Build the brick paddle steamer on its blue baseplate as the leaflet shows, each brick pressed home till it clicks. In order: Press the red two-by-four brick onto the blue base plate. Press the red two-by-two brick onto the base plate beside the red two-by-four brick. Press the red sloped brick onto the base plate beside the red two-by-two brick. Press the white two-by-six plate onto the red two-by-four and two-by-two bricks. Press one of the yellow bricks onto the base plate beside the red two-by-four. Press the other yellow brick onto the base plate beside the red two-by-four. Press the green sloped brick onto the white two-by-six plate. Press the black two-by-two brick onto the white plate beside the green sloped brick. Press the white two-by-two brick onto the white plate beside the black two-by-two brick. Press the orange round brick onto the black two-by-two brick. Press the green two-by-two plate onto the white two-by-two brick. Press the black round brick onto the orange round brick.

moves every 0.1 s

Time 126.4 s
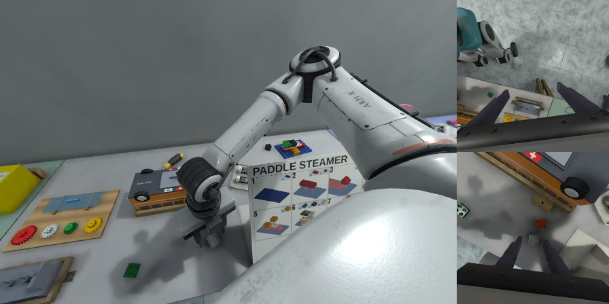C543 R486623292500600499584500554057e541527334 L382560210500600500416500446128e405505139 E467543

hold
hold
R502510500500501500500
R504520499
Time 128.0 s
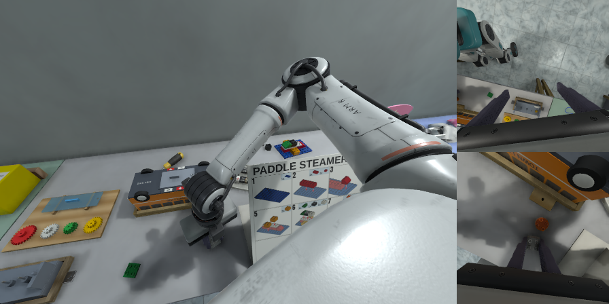C543 R487632292500600500585500553030e539531335 L382560210500600500416500446128e405505139 E467543

hold
hold
hold
R500489500
R500475500
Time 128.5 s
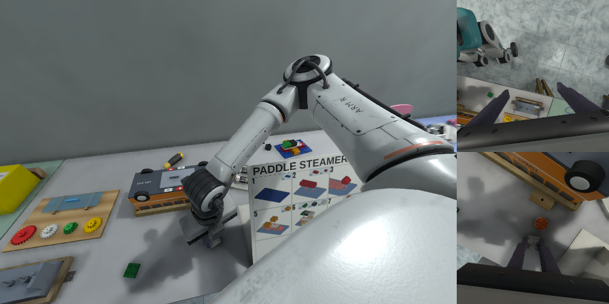C543 R487630292500600500585500553030e540530335 L382560210500600500416500446128e405505139 E467543

R500461501500496500500
R501452501500491500500
R503448504500489500500
R505448509500489499500e523471494
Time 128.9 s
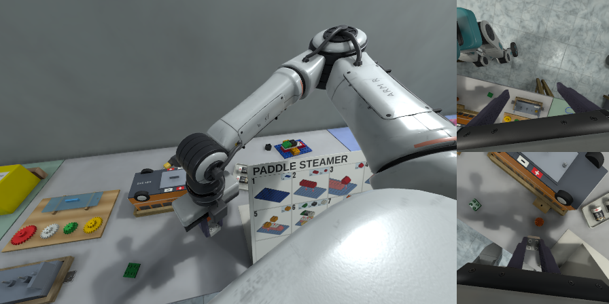C543 R488607294499600501578500563030e547519334 L382560210500600500416500446128e405505139 E467543

R510452517500489499500e531477494
R514457525499489499500e538486494
R518467534499489499500
R522476540500489500500
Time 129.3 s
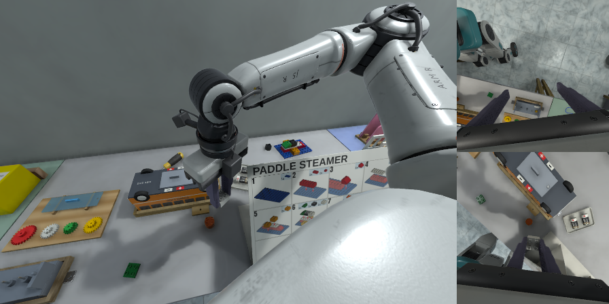C543 R495590306500600499566501575030e563512331 L382560210500600500416500446128e405505139 E467543

R524487544501489500500
R525497547501488499500
R526504548501488499500
R526508547501489499500
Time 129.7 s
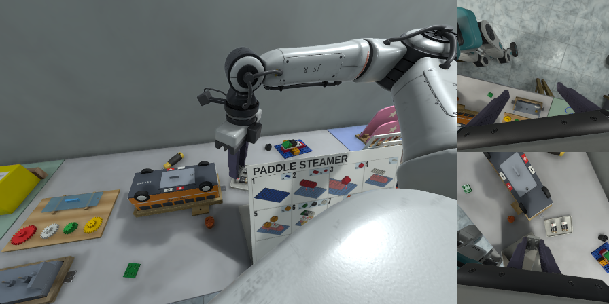C543 R506589326499600500551501586030e580519328 L382560210500600500416500446128e405505139 E467543

R527509545501489500500e524513492
R529510544501489500500e522510491
R530510544501489500500
R531510543501489499500
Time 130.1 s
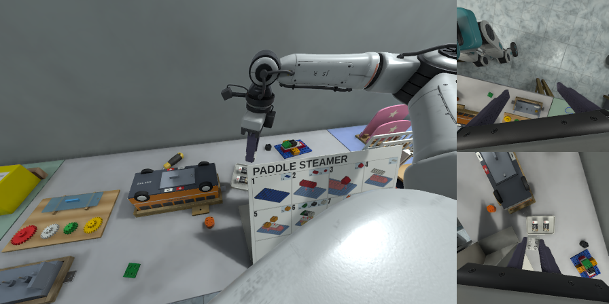C543 R519593346499600499537501593030e591525324 L382560210500600500416500446128e405505139 E467543

R533510541501488499500
R535510539501488500500
R536509538501489500500
R537509537500489500500
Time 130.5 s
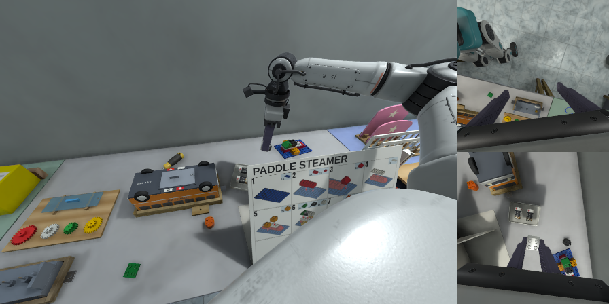C543 R533597361499600500522500598030e597529321 L382560210500600500416500446128e405505139 E467543

R539509535500489499500
R540510534501489499500e507503495
R542510533501488500500e506501495
R542509531501488500500
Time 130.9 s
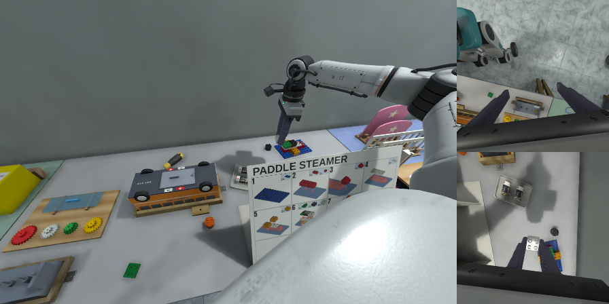C543 R554602378499600499503501600030e600531319 L382560210500600500416500446128e405505139 E467543

R542510530501489499500
R543511530501489499500
R543513530501489500500
R541515529501489500500
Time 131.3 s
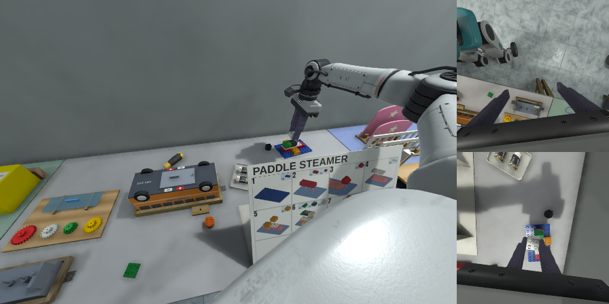C543 R573607391499600499486500599030e599533320 L382560210500600500416500446128e405505139 E467543

R536517526501488499500
R531518521501488499500
R520517514501490499500
R509514508500492500500
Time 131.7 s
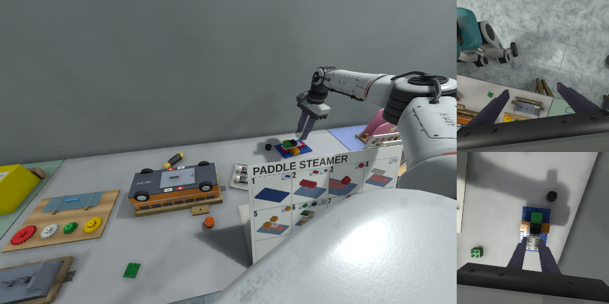C543 R585615398500600500470500596030e593536324 L382560210500600500416500446128e405505139 E467543

R503508504500495500500
hold
hold
hold
hold
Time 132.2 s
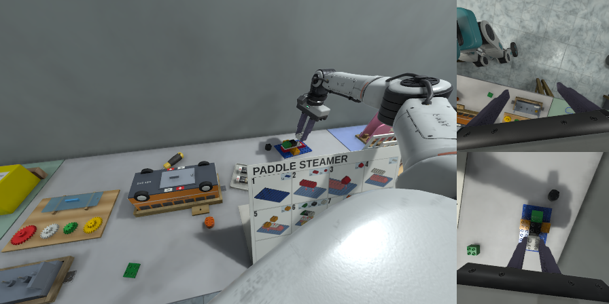C543 R585616399500600500468500595030e591537325 L382560210500600500416500446128e405505139 E467543

R498504500
R497508500500500499500
R498513501
R499516500
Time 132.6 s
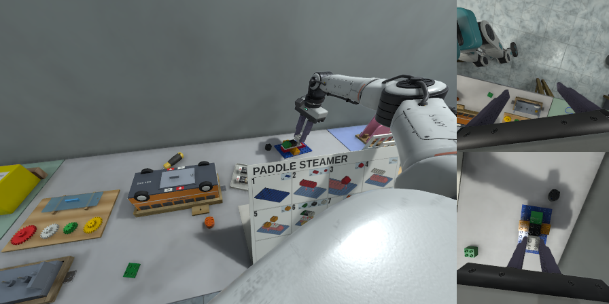C543 R585620399501600500468500595030e590538326 L382560210500600500416500446128e405505139 E467543

R498511499
R498505499
R499503500
R499504500
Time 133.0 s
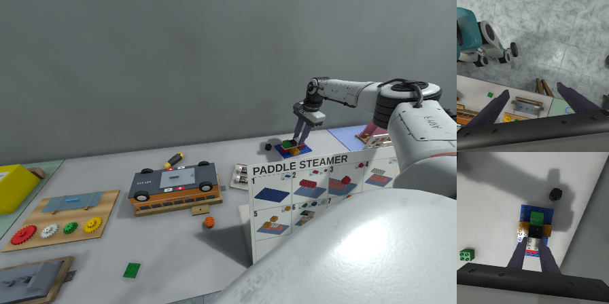C543 R584623399501600500468500595030e590539326 L382560210500600500416500446128e405505139 E467543

R500503500
hold
hold
R500506500
R500510500
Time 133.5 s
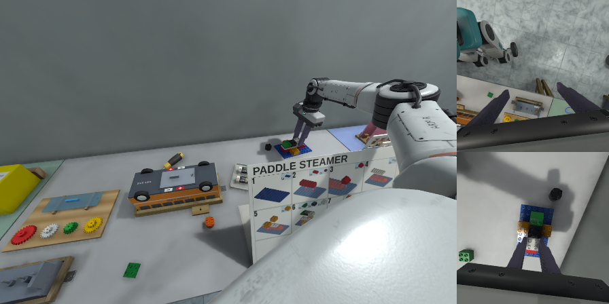C543 R584624399501600500468500595030e589540326 L382560210500600500416500446128e405505140 E467543

R500513500
R500515500500500500500
hold
hold
